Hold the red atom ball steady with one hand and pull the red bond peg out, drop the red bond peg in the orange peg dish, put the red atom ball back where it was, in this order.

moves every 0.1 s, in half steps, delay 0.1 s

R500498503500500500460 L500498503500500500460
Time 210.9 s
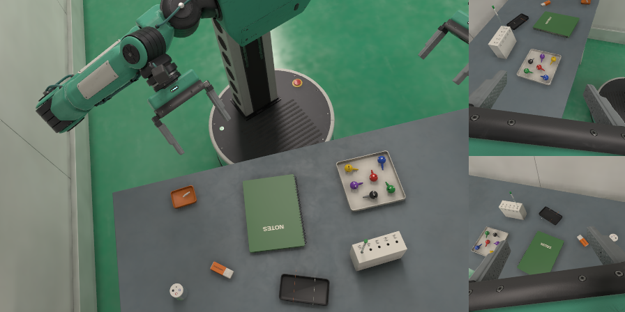C563 R455707363547560436420498440110e356730406 L588738416434556450458526587110e629763518

R510502507504502498460 L491504498501496501460
R528506514510504495460 L481512488503488503460
R548510522515506492460 L471524479506478503460
R564514528522508490474 L462534474509472502468
R574518531526508489500 L457540473509466502500
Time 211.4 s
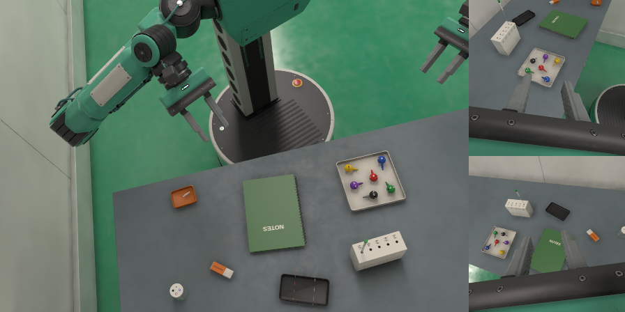C563 R465710367548565441418510444035e370735393 L582743411440558444445521581032e628765517

R577520534528510487500e581500446 L455542473509464502500
R579520538529510486500e568494457 L453544474509464505500
R579520538529510486500e562486464 L453546474509464505500
R579524538529510486500e558492469 L456550474510462504500
R576524538529510486500e566502471 L460550472510462504500
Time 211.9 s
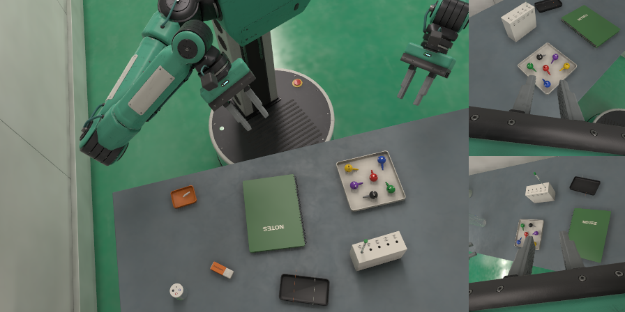C563 R487716376552573455416534458035e389733381 L570756403460562432420512559032e625770513

R576528541529510486500 L460552472510464504500
R575528543529510486500 L460554472510464504500
R572530543529510486500 L463554472510462504500
R569532543527510484500 L466554472510462504500
R567536539527508484500 L469554469510464504500
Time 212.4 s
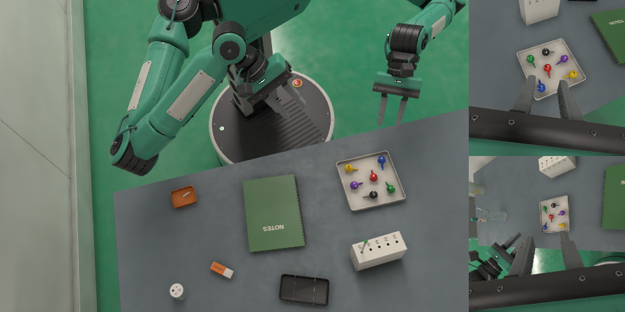C563 R505724386558575469418553477035e404737376 L560770396480567428405505531032e618777504

R567538536529508486500 L470556468510464504500
R565540529529510486500 L474554469510464504500
R562540524526510486500 L479550470510466504500
R552534517519506490500 L483542471507474501500
R539526511510502495500 L487534475504486501500
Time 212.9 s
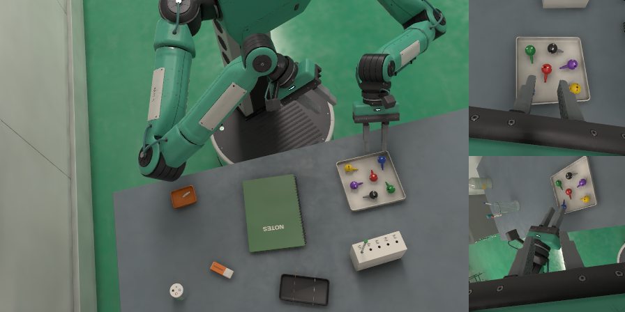C563 R524736393566574483425567500035e420750375 L553786386502574433400500498032e603786490

R523516507 L492522485501494501500
R509506505501500499500 L496508496500498500500
hold
hold
R500498503
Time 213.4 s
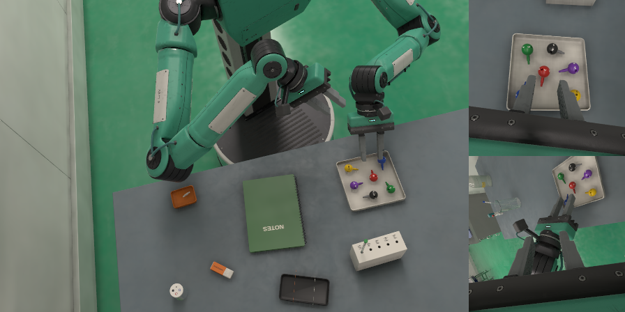C563 R528738394567573484426568502035e422752376 L552789384503574433400500495032e600787488

hold
hold
R500496506 L502496504
hold
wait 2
L502514491
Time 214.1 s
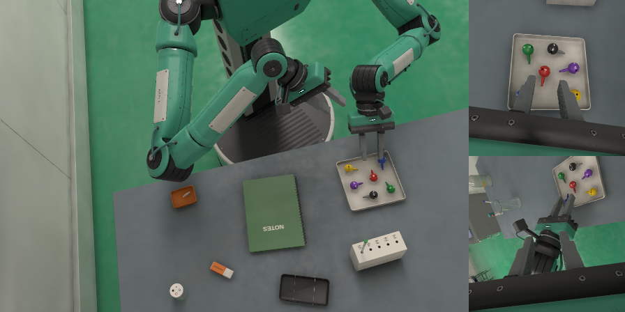C563 R528738394567573484426568502035e422752375 L552789384503574433400500495032e601787488

L503530479
L504544469
L504546466
L503538473
L503522481
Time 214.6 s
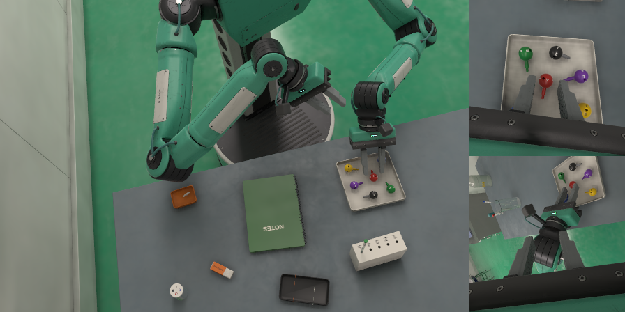C563 R528738394567573484426568502035e422752375 L553799376503575434400500495032e597789487

L502512489
L500506494
L499502499
hold
hold
hold
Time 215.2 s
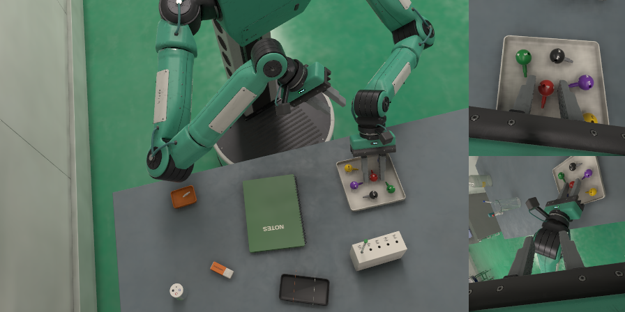C563 R528738394567573484426568502035e422752375 L553802374503574433400500495032e597790487

hold
L501498501500498500468
hold
hold
hold
L499490504
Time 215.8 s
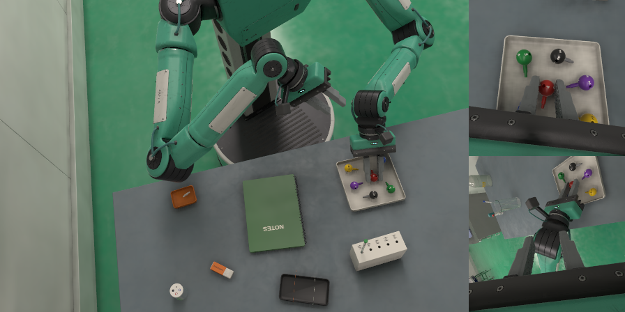C563 R528738394567573484426568502035e422752375 L553802374504575433400500494022e596790487

L499480507
L500472508503496508500
L500474508508490521500
L499476507511484526500
L499478507513482528500
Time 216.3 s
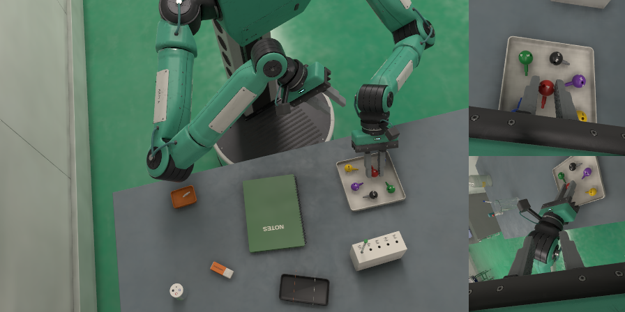C563 R528738394567573484426568502035e422752375 L553796375500577437401490489022e596789485

L499476507514482529500
L499476507513482530500
L499476507513482530500
L500478506513482530500
R504502501 L500478506513484530500
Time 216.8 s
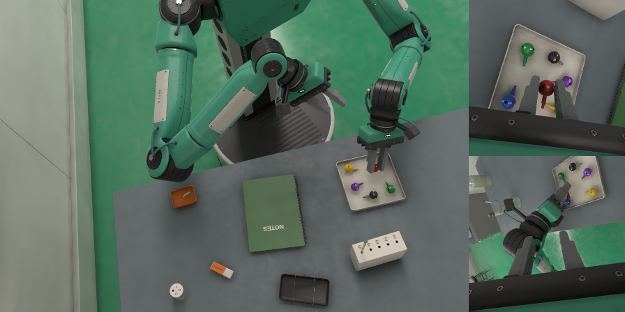C563 R528738394567573484426568502035e422752375 L553790376487583446411466470022e593789482

R510512498 L500478506514484529500e481504485
R517522496 L502476504514482529500
R522530493 L499476504513482530500
R526536492 L502476504513482530500
R529538491 L502478504513482530500
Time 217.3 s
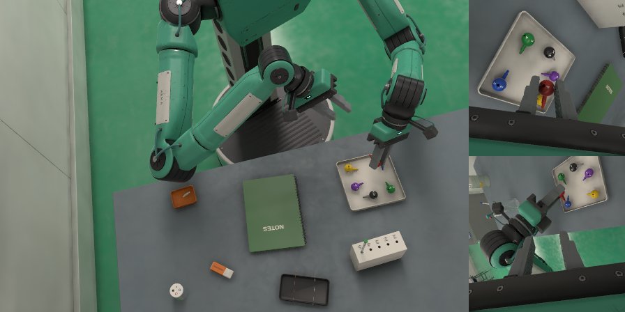C563 R532745392566573485426567502035e424756377 L553784377469584454432447449022e588790478

R529538491 L502476504511482529500
R529540491 L502476504513484528500
R529540491 L500476503514484529500
R529538491 L500476503513482530500
R529536491 L502478504511482529500
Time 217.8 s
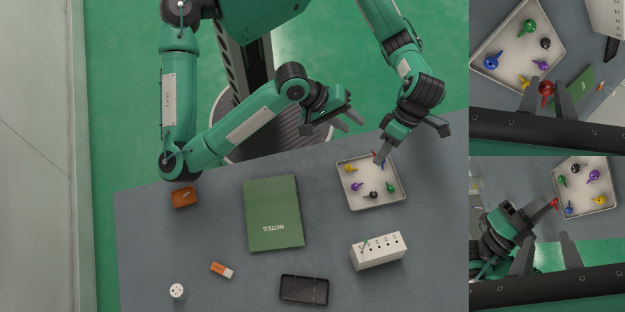C563 R540755389566573484426567502035e426761378 L554778377455579459455440434022e585789475

R528532490 L502478504513484528500
R524528492 L502480504511486523500
R518520495 L499484504507490517500
R511510497 L499490504503494511500
hold
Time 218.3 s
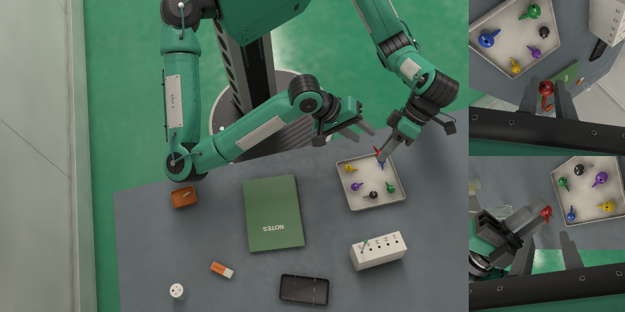C563 R546763386566573484426567502035e430766380 L554774378444572459478440423022e582791474

L500496503
Le494500495
hold
hold
R500498503
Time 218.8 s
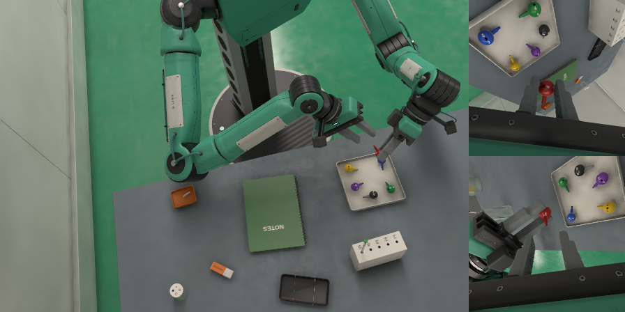C563 R546764386566573484426567502035e430766380 L554773378444572459479440423022e581791474

L499498501
hold
L497498503
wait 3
R508508497499500499484
R518520492
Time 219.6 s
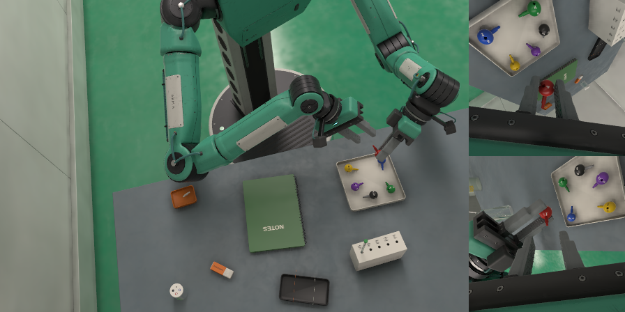C563 R547764385567573484426568501032e430767380 L554773378444572459479440423022e581791474

R522526490
R521524489
R517518493
R512512495
R507506498
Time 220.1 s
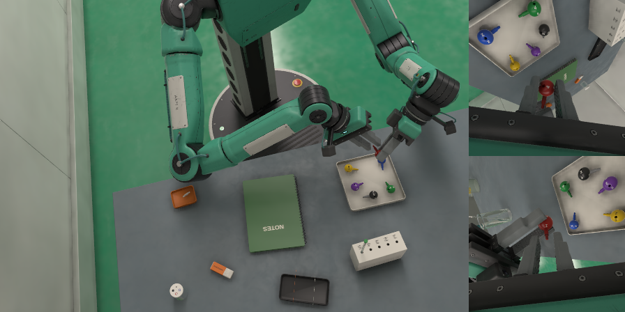C563 R552771383567573484426568501019e433769382 L554774378444572459479440423022e581791474

R506504500
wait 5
R499498501
hold
hold
R499498501
hold
R499498501500500500480
hold
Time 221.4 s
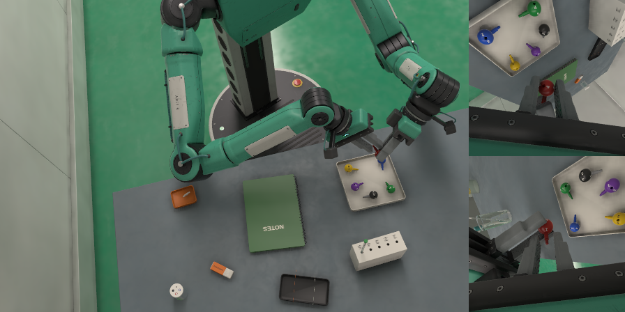C563 R553771382567573484426568501019e433770382 L554774378444572459479440423022e581791474

hold
R500498503
hold
R497496506
R495492509
R492490512
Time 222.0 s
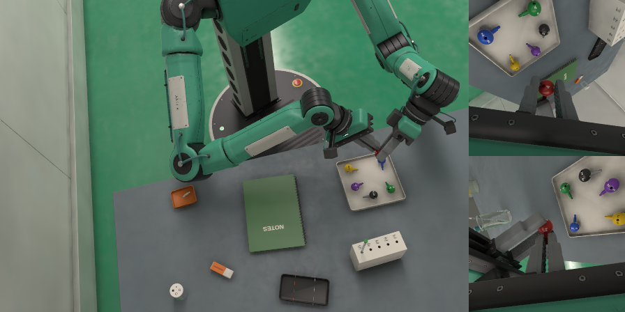C563 R552771382567573484426568501004e433770382 L554773378443572459478440423022e581791474

R489488515
R488486516e493490496
R488486516
R491488513
R492490512
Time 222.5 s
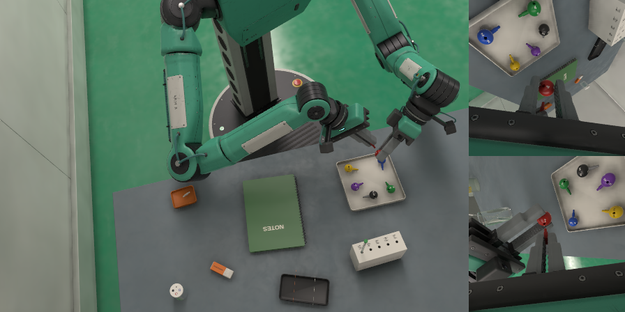C563 R550769385567573484427568501004e431768381 L554773378444572459478440423022e581791474

R495492506
hold
hold
R500498503
R497498503
R479494505 L499502501497504495500
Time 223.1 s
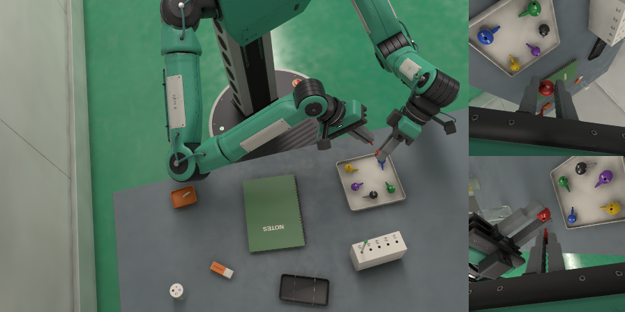C563 R549767386567573484426568501004e431768381 L554774378444572459479440423022e581791474

R454492507497498503500 L499506501495506488500
R427490504493492507500 L499508501493510483500
R409490499491488513500 L499508501490512481500
R398494494489488515500 L500510500489514477500
R395496489488488516500 L501512501489514477500
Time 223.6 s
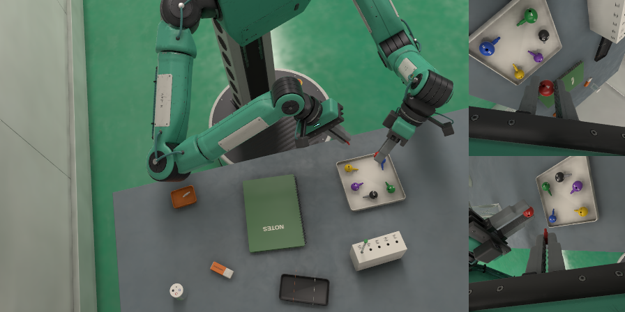C563 R532765386563576484422563493004e418765381 L553776378450577459464439430022e583790475

R396500484487486518500 L500512503489514477500
R395502479487486518500 L500512503489514477500
R395504476488486516500 L500512503490514475500
R395506476488486516500e396454532 L499512501490514475500
R397508477488488516500 L499512501487514475500
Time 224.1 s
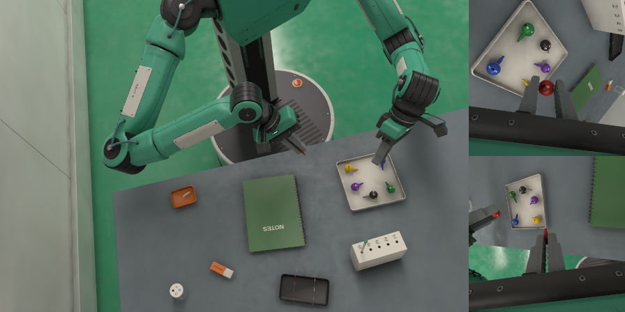C563 R500766380552583481416547475004e385753387 L553780377465583456439444443022e588788476

R397510477488488516500 L500512503487514475500
R398512481489488515500 L500512503489514477500
R397512483489488515500 L500510503489514477500
R396514487488488513500 L501510501489514477500e506500505
R396516490488488513500 L501512501489514477500
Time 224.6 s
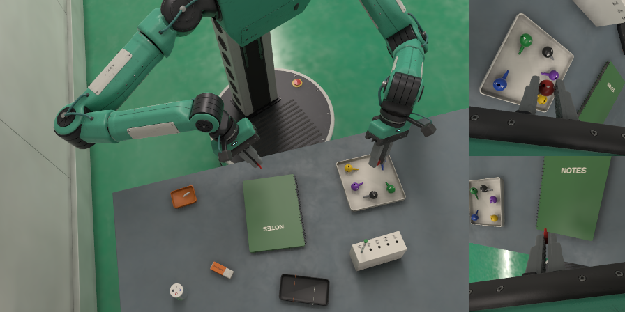C563 R471770375543587477414532460004e358737404 L553784377478584451421455459022e591788479

R396520493489490515500 L499512501489514477500
R398522494489490515500 L501512501489514477500
R399526495489488512500 L501512501490516475500
R401528497488488513500e463412583 L500510500490514475500
R401534497489490515500e474426574 L500510500489514477500
